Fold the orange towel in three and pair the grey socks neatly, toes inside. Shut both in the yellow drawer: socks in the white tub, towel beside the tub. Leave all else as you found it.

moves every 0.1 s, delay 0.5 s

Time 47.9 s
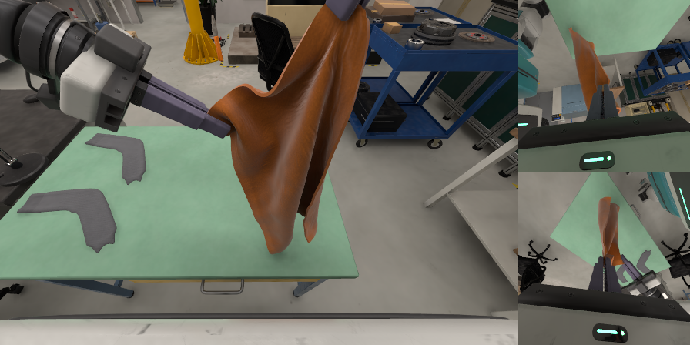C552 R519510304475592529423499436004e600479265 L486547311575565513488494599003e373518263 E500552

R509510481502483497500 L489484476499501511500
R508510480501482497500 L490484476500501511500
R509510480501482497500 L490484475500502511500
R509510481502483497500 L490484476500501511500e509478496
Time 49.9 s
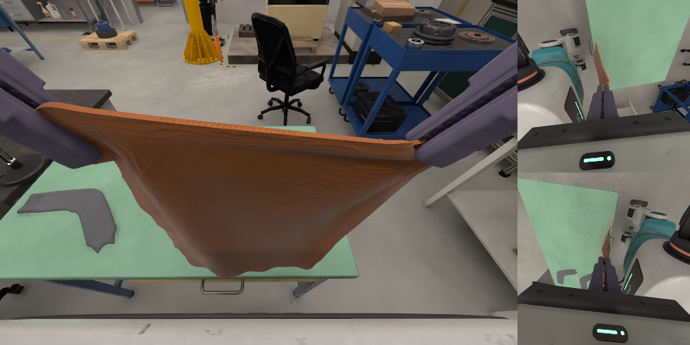C552 R531525276470595510498510400004e617496262 L468525275530595510496491600003e381492256 E500552

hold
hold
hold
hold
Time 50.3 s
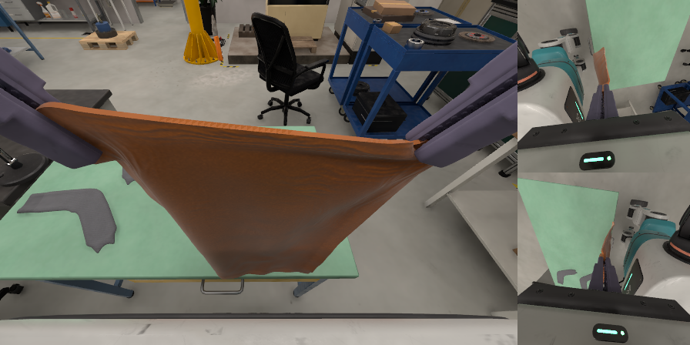C552 R531525276470595510497510400004e617496262 L468525275530595510496491600003e381492256 E500552

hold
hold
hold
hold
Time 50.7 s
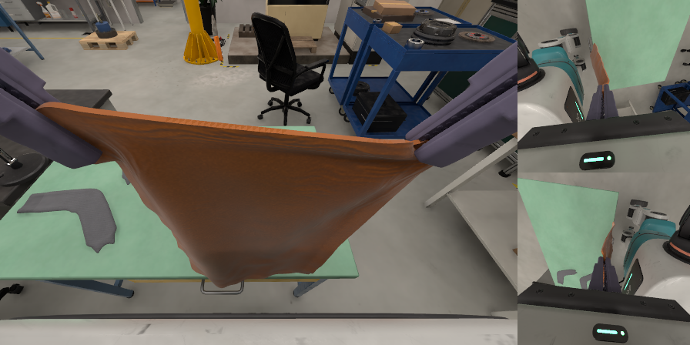C552 R531525276470595510497510400004e617496262 L468525275530595510496491600003e381492256 E500552

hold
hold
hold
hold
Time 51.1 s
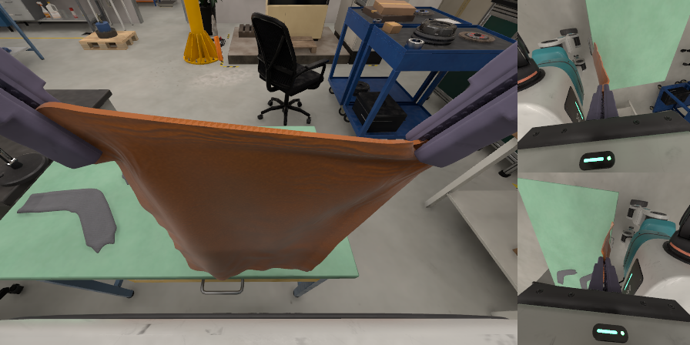C552 R531525276470595510497510400004e617496262 L468525275530595510496491600003e381492256 E500552

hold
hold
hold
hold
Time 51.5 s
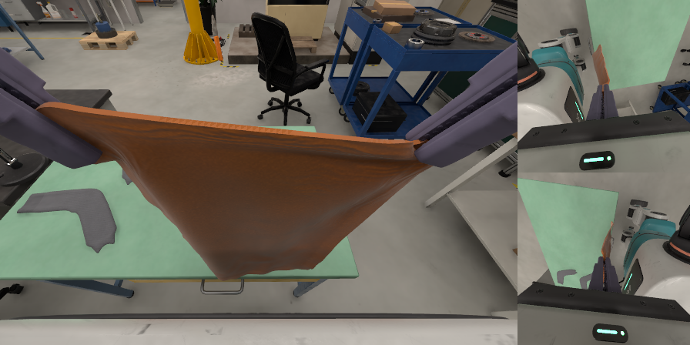C552 R531525276470595510497510400004e617496262 L468525275530595510496491600003e381492256 E500552

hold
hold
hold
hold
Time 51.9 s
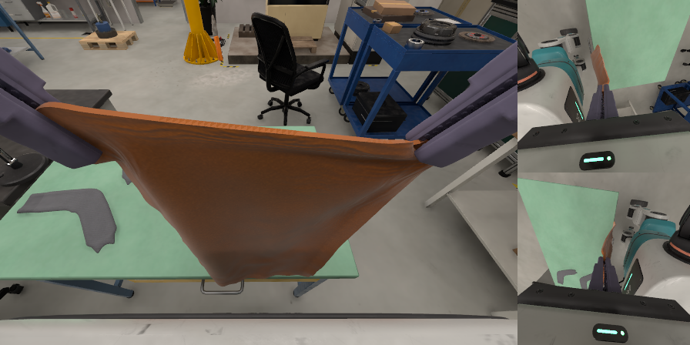C552 R531525276470595510497510400004e617496262 L468525275530595510496491600003e381492256 E500552

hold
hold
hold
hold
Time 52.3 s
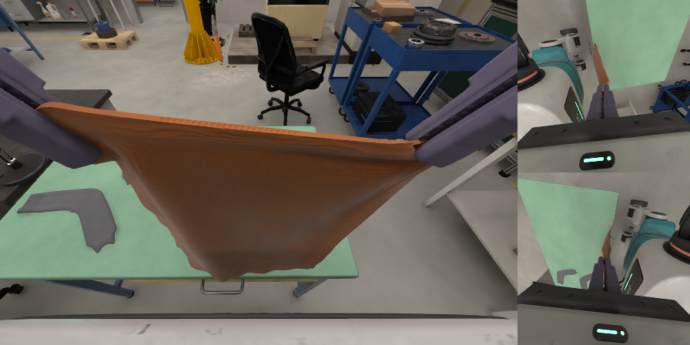C552 R531525276470595510497510400004e617496262 L468525275530595510496491600003e381492256 E500552

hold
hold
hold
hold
